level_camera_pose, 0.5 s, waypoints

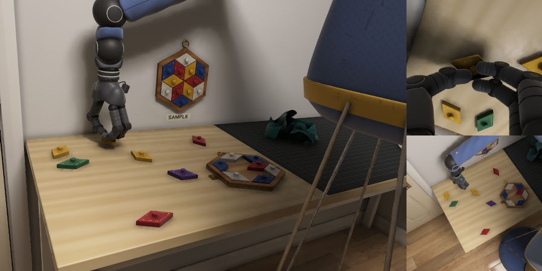R -248 384 955, -1 100 1, 85 1 -53, 2, tips 0 -15 158, 15 12 160, -15 8 159. Base. Camera 1216, 4 34 94, 99 -12 0
R438596489499600501585501447002t500500500i500500500m500500500 B500500500

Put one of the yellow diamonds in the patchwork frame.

R461588487500600501575501434000t500503498i500495498
